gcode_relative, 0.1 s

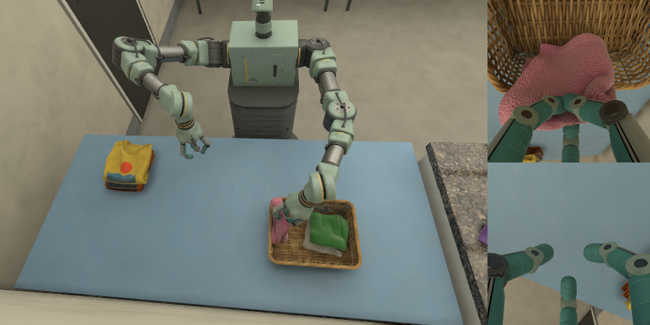R 476 -244 1009, 8 0 -100, 0 -100 0, 36, tips 0 -26 146, 23 13 146, -23 13 146. L 698 100 941, 10 -37 -93, 87 48 -9, 6, tips 0 1 145, -1 -8 147, -22 -9 144. Base. Camera 986 37 1835, -49 -10 -87, -8 99 -7

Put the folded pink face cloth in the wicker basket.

T1 G91 G1 X0.0 Y0.0 Z0.0 A0.0 B0.0 C0.0 S36.3
T2 G91 G1 X0.5 Y0.6 Z-1.0 A0.0 B0.0 C0.0 S36.5
